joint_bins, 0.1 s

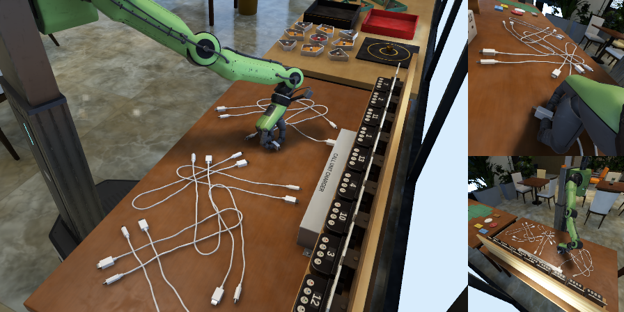R joints 40 35 26 -102 163, 377 -575 798, -2 -29 -96, -99 15 -2, 1, tips 18 34 107, 19 56 108, 7 44 64, -10 42 56. Torso joints 738. Base. Camera -332 -1143 1536, 52 55 -65, 73 -68 1

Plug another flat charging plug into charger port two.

129 129 130 122 127 1 128 128 128 128 128 128 128 128 128 128 129 127 128 128 128 128
